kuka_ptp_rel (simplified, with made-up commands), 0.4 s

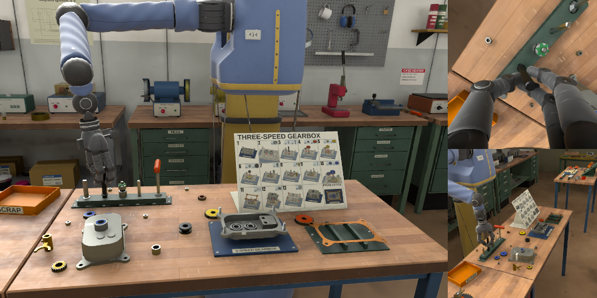R joints 80 80 -104 103 -62 -2 68, 588 -616 93, 4 11 -99, 73 68 10, 0, tips 0 -11 175, 15 17 178, -15 0 175. Torso joints 915. Base. Camera 1659 -273 552, -95 6 -31, 6 100 2

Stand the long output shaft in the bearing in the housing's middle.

PTP_REL {A1 1.83, A2 -3.70, A3 1.97, A4 1.50, A5 -3.42, A6 -0.73, A7 9.21}
SET_torso({t1 1.1})
